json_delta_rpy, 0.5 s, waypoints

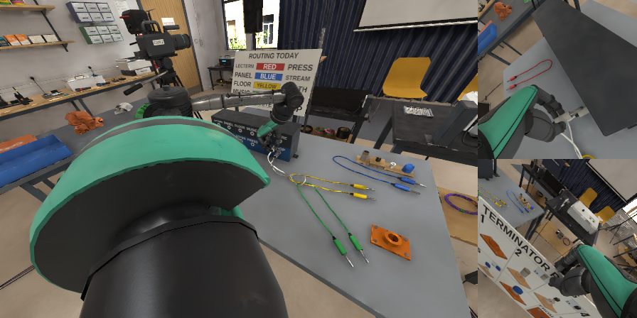R 582 -330 372, -6 0 -100, 71 70 -4, 0, tips 16 40 125, 21 53 126, 5 51 123, -12 48 122, -27 48 108. L 354 527 105, 16 -17 -97, 58 -78 24, 9, tips 15 -34 125, 23 -58 126, 6 -59 126, -10 -43 56, -22 -42 51. Base. Head 69 37. Camera 72 81 480, 23 74 -63, 93 -36 -9

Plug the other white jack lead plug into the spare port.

{"right": {"position": {"x": -0.6, "y": 0.2, "z": 1.2}, "rotation": {"roll": 0.0, "pitch": -0.1, "yaw": 0.0}, "thumb": {"thumb_x": 0.9, "thumb_y": 33.8, "thumb_z": -17.1}, "index": {"index_x": -2.3, "index_y": -24.2, "index_z": -11.9}, "middle": {"middle_x": 0.1, "middle_y": -7.2, "middle_z": -4.0}, "ring": {"ring_x": 0.5, "ring_y": -3.5, "ring_z": -1.8}, "little": {"little_x": -0.1, "little_y": 0.1, "little_z": 0.7}}, "left": {"position": {"x": 11.0, "y": 7.9, "z": 0.3}, "rotation": {"roll": 0.1, "pitch": 0.1, "yaw": 0.1}, "grip": 0.00, "thumb": {"thumb_x": 3.3, "thumb_y": -20.3, "thumb_z": -7.1}, "index": {"index_x": -1.9, "index_y": 12.0, "index_z": -4.3}, "middle": {"middle_x": -0.3, "middle_y": 9.2, "middle_z": -4.0}, "ring": {"ring_x": -0.2, "ring_y": 0.2, "ring_z": -0.2}, "little": {"little_x": 0.4, "little_y": 0.0, "little_z": -0.1}}, "head": {"pan": -0.1, "tilt": 0.0}}
